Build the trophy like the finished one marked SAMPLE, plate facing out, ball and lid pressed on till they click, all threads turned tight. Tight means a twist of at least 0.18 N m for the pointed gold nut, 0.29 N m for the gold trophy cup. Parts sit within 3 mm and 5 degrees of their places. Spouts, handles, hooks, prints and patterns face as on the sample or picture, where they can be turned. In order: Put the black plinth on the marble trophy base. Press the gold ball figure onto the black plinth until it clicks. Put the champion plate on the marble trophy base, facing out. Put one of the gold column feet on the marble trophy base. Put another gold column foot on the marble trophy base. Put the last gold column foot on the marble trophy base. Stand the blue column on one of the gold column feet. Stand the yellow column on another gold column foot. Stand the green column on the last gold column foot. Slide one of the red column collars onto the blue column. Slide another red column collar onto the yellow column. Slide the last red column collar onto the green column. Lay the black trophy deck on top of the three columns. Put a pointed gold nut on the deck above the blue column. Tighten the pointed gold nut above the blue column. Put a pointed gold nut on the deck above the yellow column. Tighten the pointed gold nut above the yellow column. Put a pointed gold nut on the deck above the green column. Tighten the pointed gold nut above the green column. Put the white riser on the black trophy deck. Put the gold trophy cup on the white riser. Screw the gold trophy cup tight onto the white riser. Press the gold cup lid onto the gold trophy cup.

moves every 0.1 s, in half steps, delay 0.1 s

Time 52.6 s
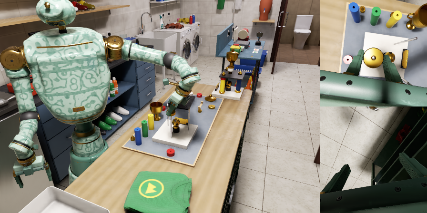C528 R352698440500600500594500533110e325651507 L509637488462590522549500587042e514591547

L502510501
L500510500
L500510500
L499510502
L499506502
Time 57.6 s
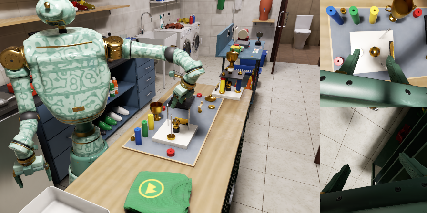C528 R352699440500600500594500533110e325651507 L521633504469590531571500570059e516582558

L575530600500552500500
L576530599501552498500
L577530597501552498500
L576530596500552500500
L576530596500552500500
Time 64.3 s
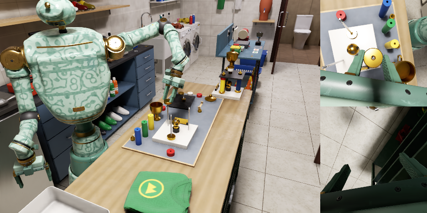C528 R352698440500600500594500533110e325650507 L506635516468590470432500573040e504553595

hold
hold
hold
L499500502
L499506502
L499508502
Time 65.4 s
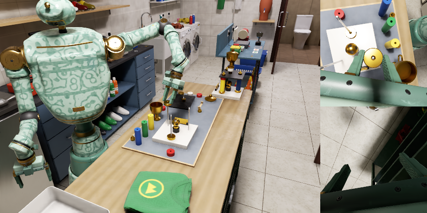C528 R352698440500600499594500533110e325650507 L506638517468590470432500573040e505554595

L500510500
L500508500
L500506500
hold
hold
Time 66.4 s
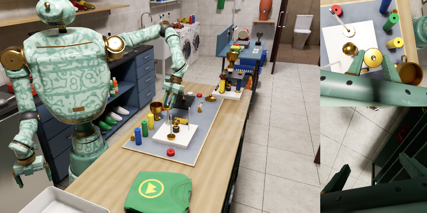C528 R352698440500600499594500533110e325650507 L506647517467589470432500573040e507558592

L500568500
L500568500
L500566500
L500564500
L502552501
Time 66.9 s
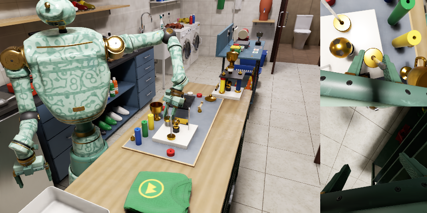C528 R352698440500600499594500533110e325650507 L506663516467589470432500573040e511565587

L500536500
L499524502
L499516502
L500508500
hold
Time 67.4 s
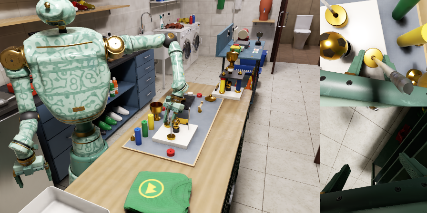C528 R352698440500600499594500533110e325650507 L506671516467589469432500573040e512571584

hold
L500500500500500500500
hold
hold
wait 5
L500500500500500500515
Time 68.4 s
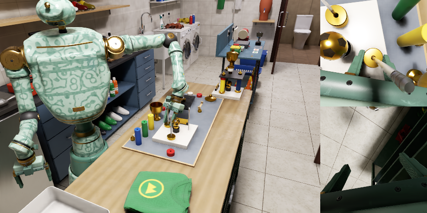C528 R352698440500600499594500533110e325650507 L506671516467589469432500573039e512571584

hold
hold
hold
L499494502
L499478502501500498500
L500454500
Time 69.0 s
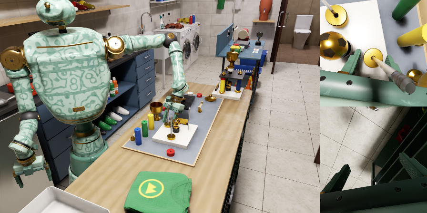C528 R352698440500600500594500533110e325650507 L506670517467589469432500573054e512569584

L500420500
L499392502
L497374500
L499372507499504502504
L504386532499522502500e465452541
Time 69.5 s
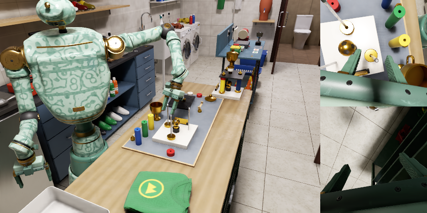C528 R352698440500600499594500533110e325650507 L506645517468590470432501573054e506554593

L509410560500540503500e468468538
L513454584499556504500e477486530
L515490597499564504500e486496520
L518512602499568504500e493506515
L518518605500568503500
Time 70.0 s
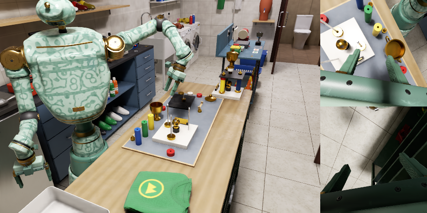C528 R352698440500600499594500533110e325650507 L509630533458589483463501593058e500549600

L519520608502568504500
L520520606503568503500
L523522606503570503500
L523522606503570503500
L523522606502568504500e489510519
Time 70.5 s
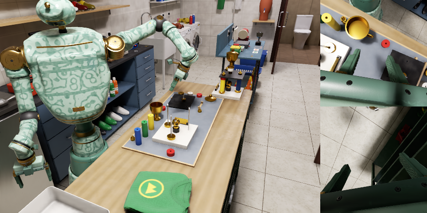C528 R352698440500600500594500533110e325650507 L514635561454588511524500597058e499550603

L524520607502568501500e484512525
L527520607502568501500e480508527
L526520606503568503500e478508529
L527520604504568501500e473510535
L528520603504570501500e466514540
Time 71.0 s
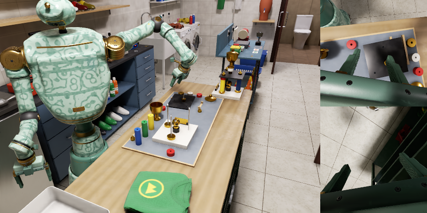C528 R352698440500600500594500533110e325651507 L520641589467587537576501565058e494552609

L528522603503570500500e456516546
L528522603503570500500e447518550
L528520600503568500500e440524552
L529522598504568501500e435532552
L529534598503568500500e441526542
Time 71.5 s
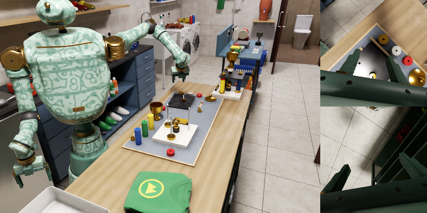C528 R352698440500600500594500533110e325651507 L528646615495586551600500509058e482557621

L529548590504564498500e461508524
L521568565503548497500e504502498
L513578540501530498500e526514488
L506564518500516500500
L502542504
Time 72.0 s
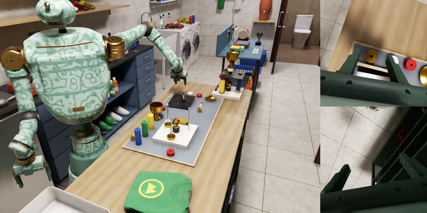C528 R352698440500600500594500533110e325651507 L534663635520585549593500462058e478563625

L500520500
hold
hold
L500502500
L500514500
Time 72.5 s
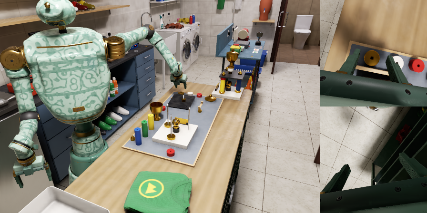C528 R352698440500600499594500533110e325651507 L534667635521585548592500461058e479565625

L501530498
L501538498
L501540498e508532496
L500534500
L500526500
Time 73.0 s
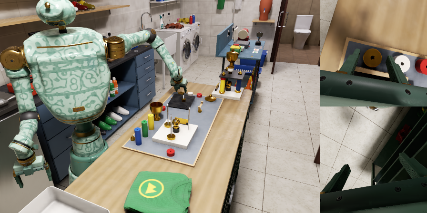C528 R352698440500600499594500533110e325651507 L535676635521585548592500461058e482572623

L500514500
hold
hold
L498498499500500500472
hold
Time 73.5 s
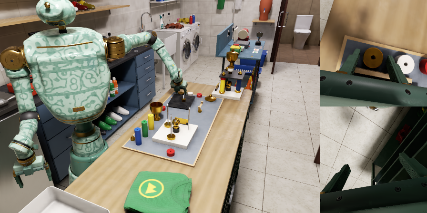C528 R352698440500600499594500533110e325651507 L535678635521585548592500461050e483573623

hold
hold
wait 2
L500478500
L500454494
L497436466500496500500e493456502
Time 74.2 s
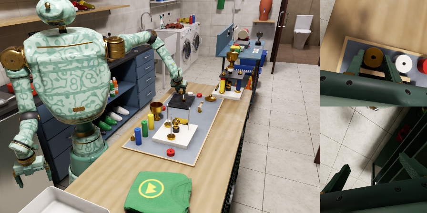C528 R353698440500600499594500533110e325651507 L535673634521585548592500461042e482569623

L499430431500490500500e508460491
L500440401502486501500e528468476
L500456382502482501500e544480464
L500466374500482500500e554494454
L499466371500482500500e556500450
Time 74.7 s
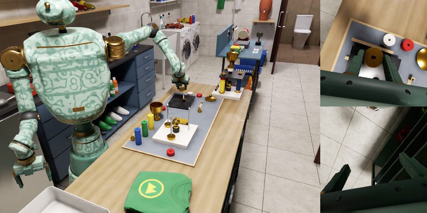C528 R352698440500600500594500533110e325651507 L535659609515585551596500473042e489562617

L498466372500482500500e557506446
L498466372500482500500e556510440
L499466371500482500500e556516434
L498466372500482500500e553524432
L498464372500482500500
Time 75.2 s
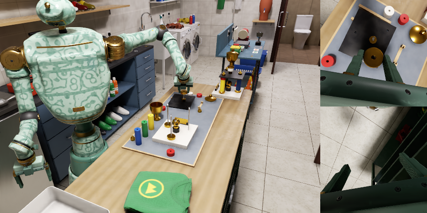C528 R352698440500600499594500533110e325651507 L534650575506585553599500489044e503565601

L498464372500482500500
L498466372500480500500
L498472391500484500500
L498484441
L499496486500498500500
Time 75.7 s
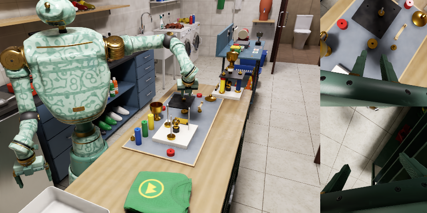C528 R352699440500600500594500533110e325650507 L534642548499585553600500502030e512571585

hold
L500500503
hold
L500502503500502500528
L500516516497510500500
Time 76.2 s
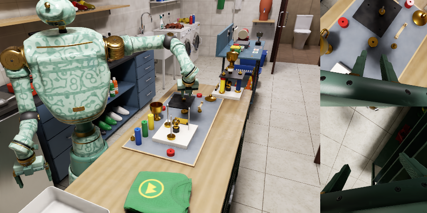C528 R352698440500600500594500533110e325650507 L534643548499585553600500502032e512572583

L500536531494520500500
L501560551492534501500
L502574565490546502500
L502576565490546502500
L502568554490538502500
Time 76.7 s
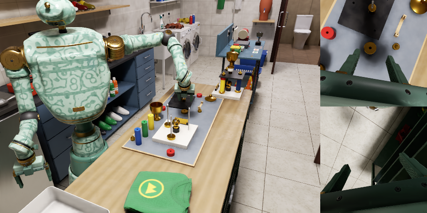C528 R352698440500600499594500533110e325650507 L534659561513588545596500471058e509568592

L500552531493524502500
L500536513
L500518500
L500504500
hold
